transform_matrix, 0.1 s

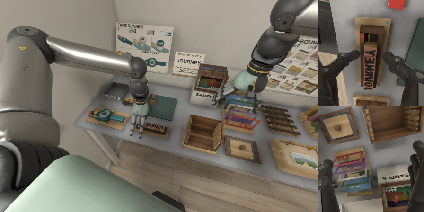R 550 -104 258, 0 0 -100, 0 100 0, 126, tips 0 -75 145, 23 74 147, 0 74 147, -23 74 147. L 441 266 70, -6 -1 -100, 99 13 -6, 38, tips 0 30 145, 23 -94 136, 0 -26 146, -23 -94 136. Base. Camera 128 33 616, 61 27 -75, 41 -91 0
right matrix: -1.000 0.000 -0.002 0.550 0.000 1.000 -0.002 -0.104 0.002 -0.002 -1.000 0.258; gripper: 0.126; thumb: 0.000 -0.075 0.145; index: 0.023 0.074 0.147; middle: 0.000 0.074 0.147; ring: -0.023 0.074 0.147
left matrix: -0.130 0.990 -0.058 0.441 0.992 0.130 -0.008 0.266 0.000 -0.058 -0.998 0.070; gripper: 0.038; thumb: 0.000 0.030 0.145; index: 0.023 -0.094 0.136; middle: 0.000 -0.026 0.146; ring: -0.023 -0.094 0.136
base: 0.000 0.000 0.000

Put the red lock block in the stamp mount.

right matrix: -1.000 0.000 -0.002 0.550 0.000 1.000 -0.001 -0.104 0.002 -0.001 -1.000 0.258
left matrix: -0.095 0.994 -0.051 0.446 0.995 0.095 -0.003 0.288 0.002 -0.051 -0.999 0.083; gripper: 0.036; thumb: 0.000 0.028 0.145; index: 0.023 -0.099 0.133; ring: -0.023 -0.102 0.130
